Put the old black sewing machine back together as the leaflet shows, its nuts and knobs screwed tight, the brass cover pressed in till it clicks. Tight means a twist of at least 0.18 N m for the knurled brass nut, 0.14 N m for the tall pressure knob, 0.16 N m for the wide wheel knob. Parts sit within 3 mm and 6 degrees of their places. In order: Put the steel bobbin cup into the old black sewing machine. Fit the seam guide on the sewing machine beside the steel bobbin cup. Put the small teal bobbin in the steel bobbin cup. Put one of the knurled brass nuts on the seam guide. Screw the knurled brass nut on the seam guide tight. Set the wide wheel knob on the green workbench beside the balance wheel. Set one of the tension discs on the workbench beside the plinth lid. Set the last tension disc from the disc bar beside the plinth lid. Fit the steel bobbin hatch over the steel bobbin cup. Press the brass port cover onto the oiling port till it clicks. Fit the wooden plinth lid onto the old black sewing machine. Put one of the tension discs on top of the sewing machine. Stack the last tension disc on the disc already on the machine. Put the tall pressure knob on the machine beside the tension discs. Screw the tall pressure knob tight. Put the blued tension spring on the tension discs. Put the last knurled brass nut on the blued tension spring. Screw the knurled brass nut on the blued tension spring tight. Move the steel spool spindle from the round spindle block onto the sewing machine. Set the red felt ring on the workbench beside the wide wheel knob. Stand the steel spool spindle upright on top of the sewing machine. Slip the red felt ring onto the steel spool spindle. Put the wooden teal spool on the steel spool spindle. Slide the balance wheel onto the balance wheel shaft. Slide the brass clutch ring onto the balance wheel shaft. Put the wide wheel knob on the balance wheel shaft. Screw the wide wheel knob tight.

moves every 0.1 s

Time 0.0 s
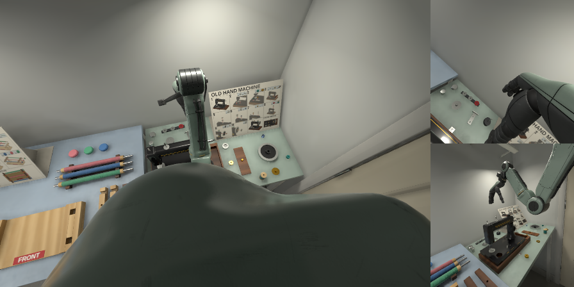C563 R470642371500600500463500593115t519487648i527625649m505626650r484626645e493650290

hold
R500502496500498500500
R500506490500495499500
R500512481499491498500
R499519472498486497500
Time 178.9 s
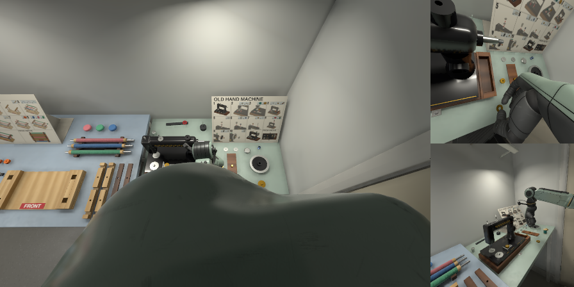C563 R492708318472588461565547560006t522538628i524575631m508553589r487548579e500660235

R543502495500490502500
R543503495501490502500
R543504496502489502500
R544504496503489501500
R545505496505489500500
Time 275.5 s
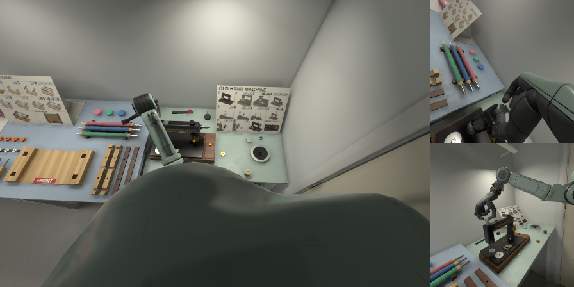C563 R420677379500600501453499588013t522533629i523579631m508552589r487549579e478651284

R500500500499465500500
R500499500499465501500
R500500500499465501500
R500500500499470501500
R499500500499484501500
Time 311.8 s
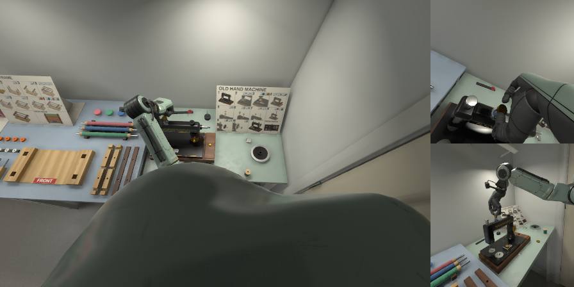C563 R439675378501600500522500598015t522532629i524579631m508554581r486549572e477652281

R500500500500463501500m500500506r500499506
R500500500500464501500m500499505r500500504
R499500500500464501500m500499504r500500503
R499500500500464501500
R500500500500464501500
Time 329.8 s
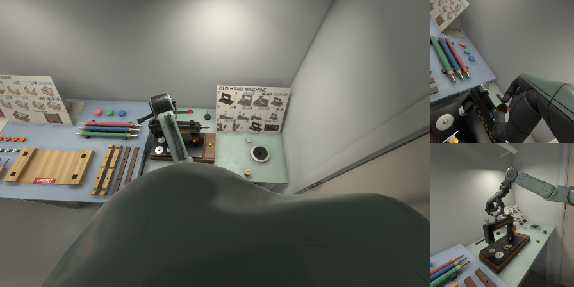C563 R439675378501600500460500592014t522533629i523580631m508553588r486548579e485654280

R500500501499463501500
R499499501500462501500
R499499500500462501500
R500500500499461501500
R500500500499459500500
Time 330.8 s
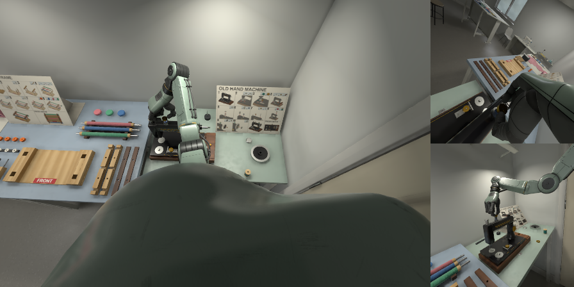C563 R439675377500600500409500459014t522533629i523580631m508553589r486548579e484634312

R499499499500494500500
hold
R501499500
hold
hold
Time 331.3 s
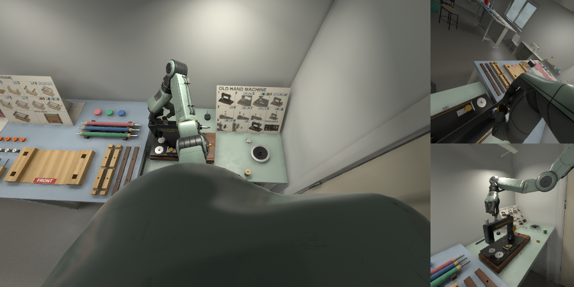C563 R439675377500600500411500454014t522533629i523580631m508553589r486548579e483633314

R500501501
hold
hold
R500499500i500499499
R499499500500501500500t500504500i501495499
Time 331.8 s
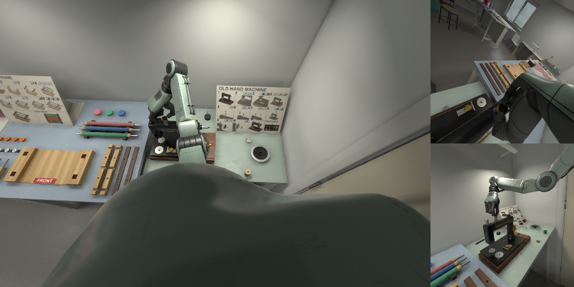C563 R439675378500600500411500454014t522533629i523579631m508553589r486548579e483632314

R499499500500502500500t500505500i501495500
R500500499500503500500i501495500
R500500499500505500500t500498500i501495500
R500500499499510500500i500499500
R500501500500524500500t500502498i500498498m500500499r500500499
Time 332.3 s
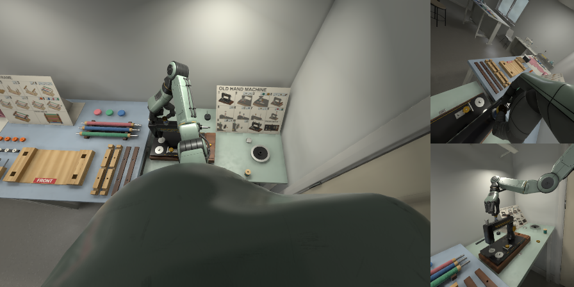C563 R439675377500600500405500468010t522534629i524574631m508553589r486548579e484635312

R501501501500536500500t500505498i500495497m500500496r500500497
R501500500500541500500t501507498i501493497r500500496
R500500500500542500500m500500496r500500496
R500500500501541500500t501507497i501491496m500500496r500500497
R500500500501540500500m500500496r500500497
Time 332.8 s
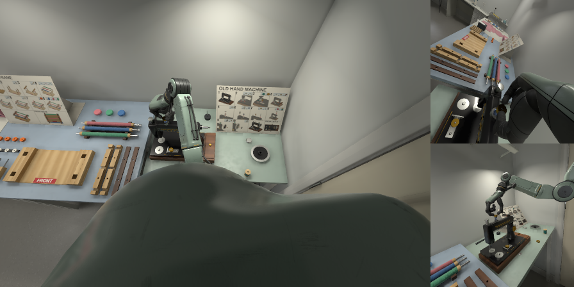C563 R439675378500600500410500543009t522536629i524574631m508553583r486548574e488648294

R500501500500538500500m500500496r500501497
R500501500500537500500
R500500500501537500500m500500497r500501497
R500500500501536499500m500500497r500501497
R500501500500536499500
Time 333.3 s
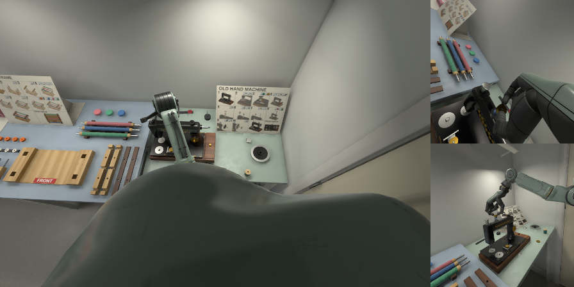C563 R439675378500600499460501592009t522536629i524574631m508553577r486550569e486653281

R500501500500536500500m500501498r500501498
R500501500501536500500
R500501500500536499500
R500501500500536499500
R500501500500538499500
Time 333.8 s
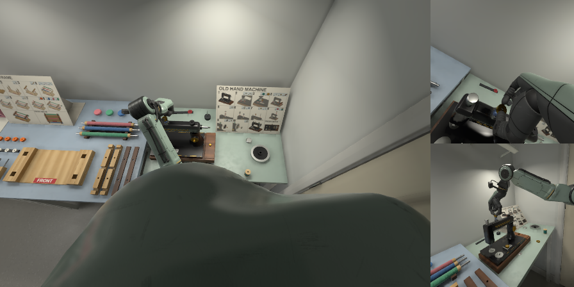C563 R439675378499600500521500598009t522535629i524574631m508554576r486551568e478652280

R500501500500539499500
R500501500499540499500
R500501500499542499500
R500500500499539499500
R500500500499523499500
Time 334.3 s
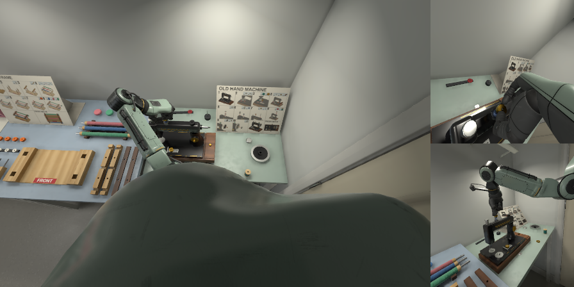C563 R440675378500600500585500553009t522536629i524574631m508554576r486551568e466644291

hold
hold
Rr500501500
R500500500500499500500t500503499i501496499
R500500500500498500500t499500500i500501500r500499500
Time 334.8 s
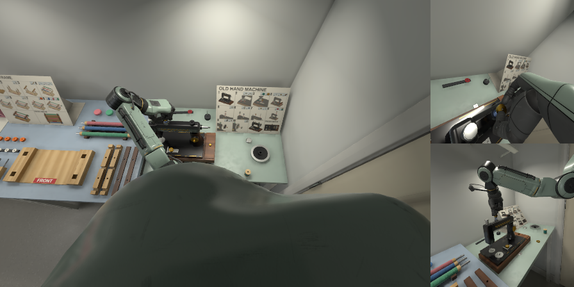C563 R440675378500600500586500552009t522535629i524574631m508554576r486552567e465643292

R500500500500495500500t500499500r500499500
R500500501500489500500
R500501500500476500500t500498500i499503500m500499502r500500502
R500501500500464500500t500498500i499504500m500499507r500499506
R500500500500459500500t500499500m500498509r500497508
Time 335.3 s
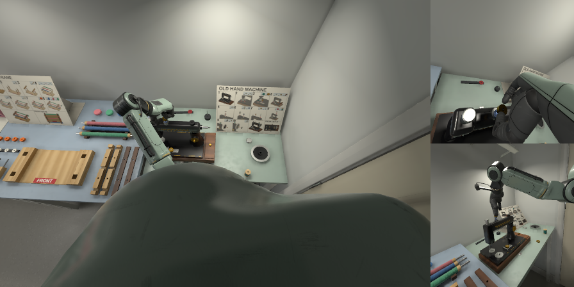C563 R439675378501600499556500583013t522533629i523578631m508553581r486550572e470648286

R500499500500460501500m500499508r500498508
R500500500500461501500m500500506r500500505
R499500500501462501500r500501503
R499500500501463501500m500501502r500500502
R500500500500464501500
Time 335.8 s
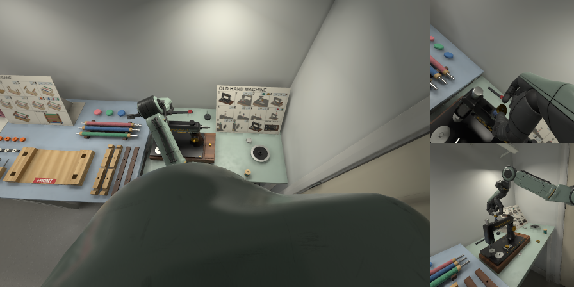C563 R439675378501600500493500600013t522533629i523579631m508552588r486549579e482653279

R500500500500464501500m500500501
R500500500500464501500
R500500500500464501500
R499500500500463501500
R499500500499462501500
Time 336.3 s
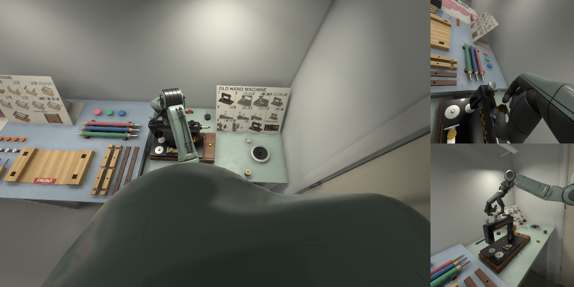C563 R439675378500600500426500567013t522533629i523579631m508552589r486548579e487652284

R500500500499462500500
R500500500499461500500
R500500500499459501500
R500499499499457501500
R500499499499457500500
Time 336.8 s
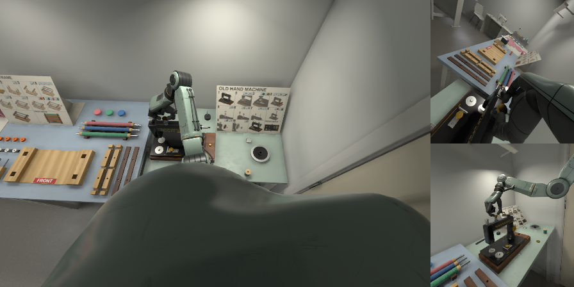C563 R439675378500600501400500495013t522533629i523579631m508552589r486548579e487643301

R500499499499457500500
R499499499499462500500
R499499500499479500500
R500499500
R501499499500500500500
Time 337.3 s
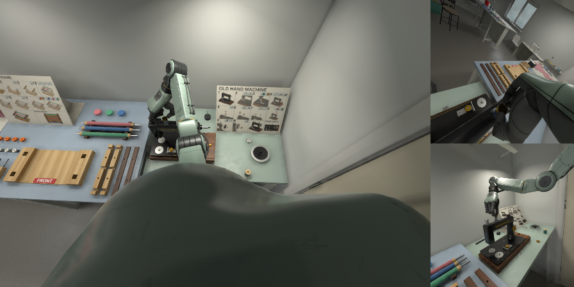C563 R439675377500600500412500453013t522533629i523579631m508552589r486548579e483632314

hold
hold
R500501501500501500500t500503500i500497500
R499501501500502500500t501505500i501494500
R500500500500503500500
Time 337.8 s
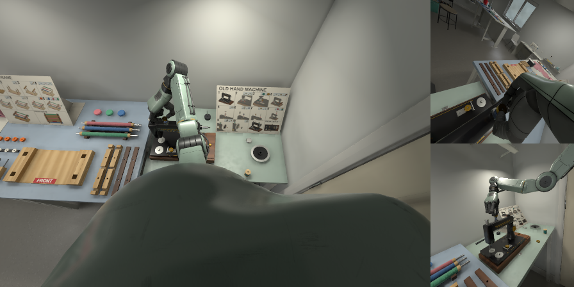C563 R439675378500600500411500455009t522535629i524575631m508552589r486548579e483633314

R500500500500503500500t500499500i501494500
R500500499500505500500t500500499i500498499
R500500500500510500500t500502498i500496497m500500498r500500498
R500501501500523500500t501504498m500500496r500500497
R500501501500536500500t501506498i501495498r500500496
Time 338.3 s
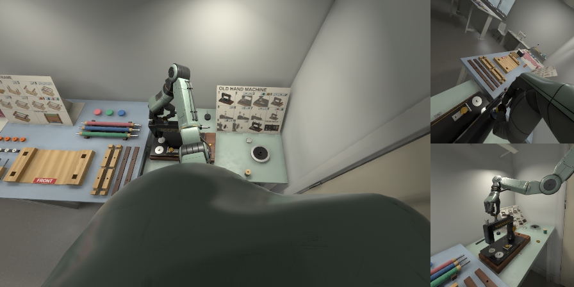C563 R439675378500600500402500481008t522535629i524573630m508552586r486548577e485637309

R501501500500541500500m500500496r500500496
R500501499500542500500t501506498i501494499m500500496r500500497
R500501499500542500500t502507497i501494498m500500496r500500497
R500501499500540500500i501493498m500500496r500501497
R500501499500538499500t502508496i501493497m500500496r500501497
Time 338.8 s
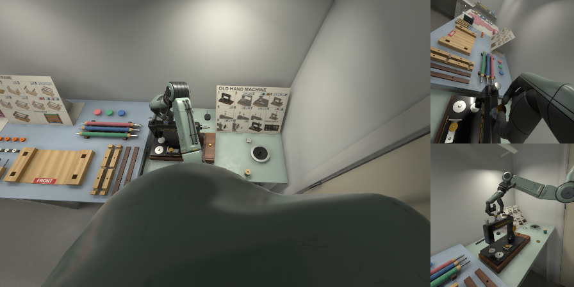C563 R439675378500600499417500556008t521536629i524573631m508552580r486549572e488649290

R500501499501538499500
R500501499501537500500m500501497r500501497
R500501499500536500500
R500501500500536499500
R499501500500536499500m500501499r500502499
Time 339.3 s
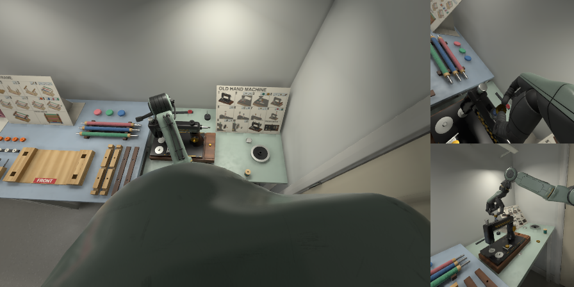C563 R439675378500600499467500594008t521536629i524573630m508553576r486550568e484654280

R499501499500536499500
R499501500500532499500
R499501500500518499500
R499501500500506499500
hold
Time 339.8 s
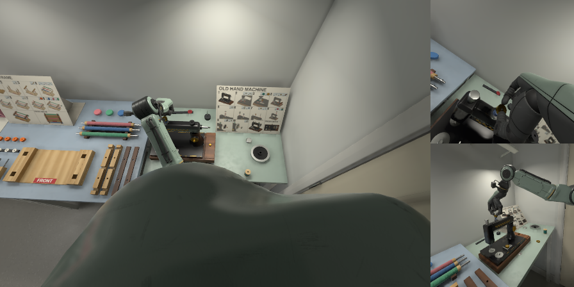C563 R439675378500600500510500600009t521536629i524573630m508554576r486552568e480653280

hold
R499501500500499500500t502505498i500496499
R499501500500497500500t500501500i500499500
R499501500500495500500t500499500i500501500
R499501500500490500500
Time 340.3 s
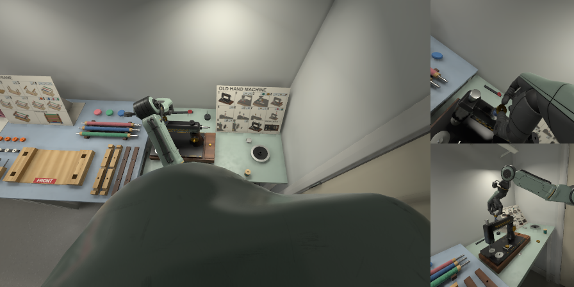C563 R439675378500600500504500600010t521535629i524574630m508554576r486552568e480653279

R499501500500480500500t500498500i500501500
R500500500500470500500t500498500i500502500
R501500500500465500500t500496500i500504500
R501500500500464500500t501499500i500504500m500499504r500498504
R500500501500465501500i499503500m500499507r500499506
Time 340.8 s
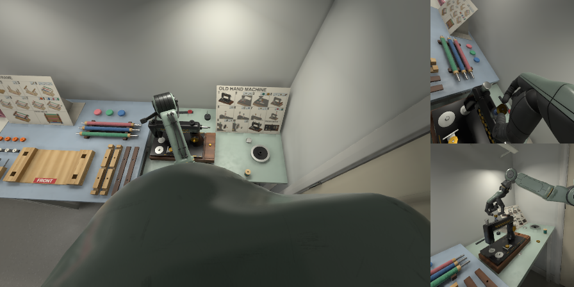C563 R439675378501600500447500585015t521532629i524578631m508553578r486551570e485653281

R499500500499469501500m500500507r500499506
R500499500499483501500m500500507r500499506
R501499500500495501500m500499506r500498505
Rm500499505r500498504
Rr500499503
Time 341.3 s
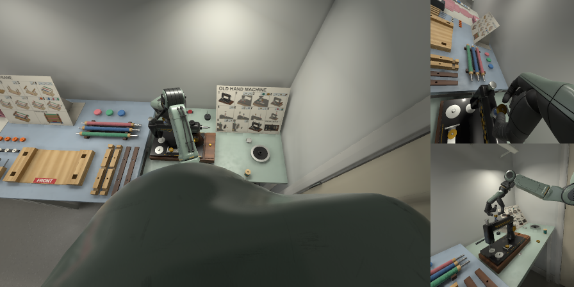C563 R439675378500600500429500571014t521533629i523579631m508552589r486548579e487652285

hold
Rt501501500i500499500
R499500501500501499500t501505499i501496500
Ri501495500
R499500500500502500500i500495500
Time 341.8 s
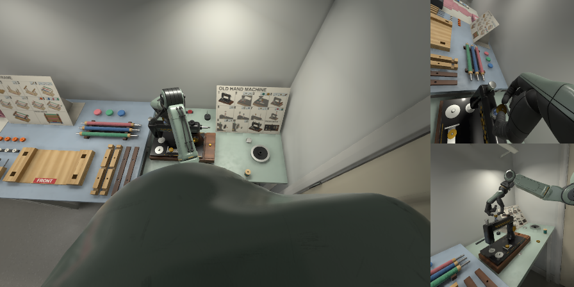C563 R439675378500600500430500572010t522535629i524575631m508552589r486548580e487652285

R499500500500503500500t500499500i500495500
R499500500500505500500i500498500
R500501500500508500500t500502499i500498499r500500499
R500501499500516500500t501504498i501497498m500500497r500501497
R501500499500526500500m500500496r500500496
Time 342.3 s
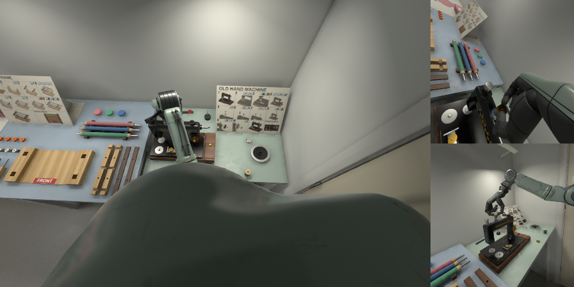C563 R439675378500600500447500585008t522536629i524573631m508552587r486549578e486653282

R500500500500531499500t501505498i501495498m500500496r500500496
R500500500500533499500i501494497m500500496r500500497
R500500500501523500500t502505498i501493497m500500496r500500497
R500500500501509500500t502506498i501492497m500500496r500501497
hold
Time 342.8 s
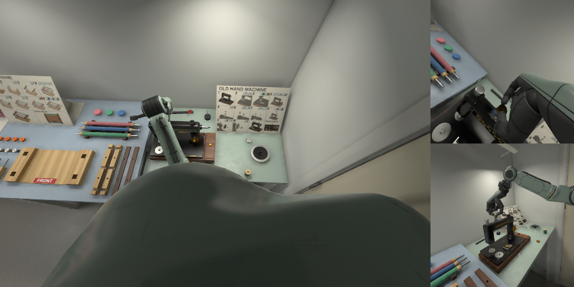C563 R439675378500600500483500599008t521536629i524573631m508553581r486549572e483654279

Rt502507497i501491496m500500496r500501497
hold
Ri501492496m500501497r500501497
R500501500
R500501499499501500500
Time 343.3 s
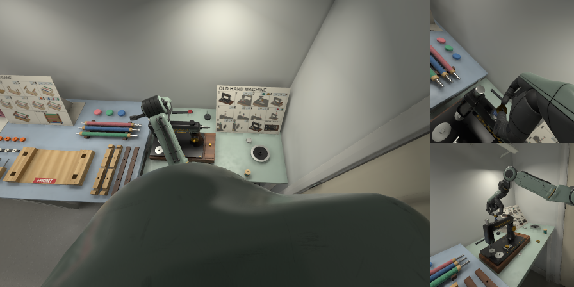C563 R439675378500600500483500599008t521536629i524573631m508553577r486551568e483654279

Rt503507497m500501499r500501499
hold
hold
R500501499500502500500t503509497i502490495
R501501499500505500500t503513494i502486492m500499501
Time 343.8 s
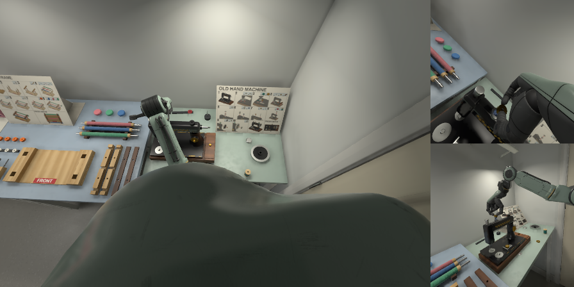C563 R439675378500600499485501599009t521536629i524573631m508554576r486552568e483654279

R501501499500510499500r500500501
R501501499500514499500t503515494i503484492
R501501499500516500500i503484491
R502501499500516500500t503516493
R502501499500516500500
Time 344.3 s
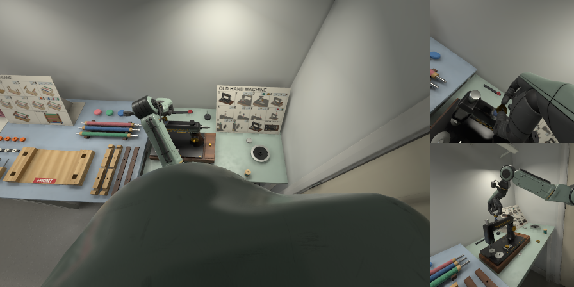C563 R439675378500600499511501599008t521536629i524573631m508553577r486552569e480653279

R502501499500516500500t504517492i504483490m500501499r500500499
R502501498500510499500
hold
R500501500500501500500
hold
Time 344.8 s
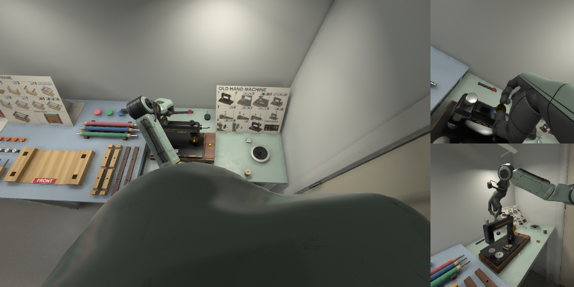C563 R440675378500600500523500597008t523536629i528573631m508554576r486552568e478652280

R499501500500501500500
R500501499500507500500
R500501499500514500500
R500502499500517500500
R501502499500518500500
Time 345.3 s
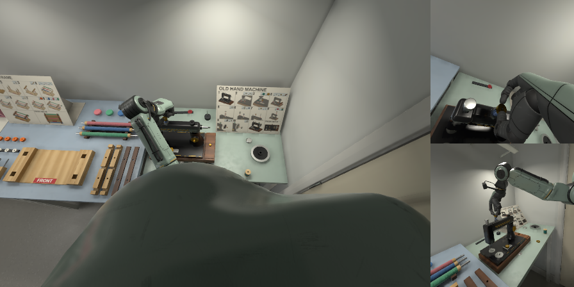C563 R440675378500600500542500591008t520537629i529573631m508554576r486552568e475651282

R501501498500518499500
R501501498500517499500t506516492
R501501499500511500500
hold
Rt508517492i499483490
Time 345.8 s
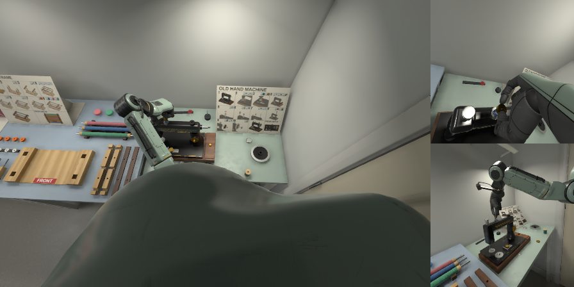C563 R440675378500600500559500581008t520537629i529573631m508554576r486552568e471649285

hold
Rt505513494i497486492
R499502501499500500500t500504498i497494497
R498502501499499500500t499500500i499500500
R500502500500496500500t500499500i502501500
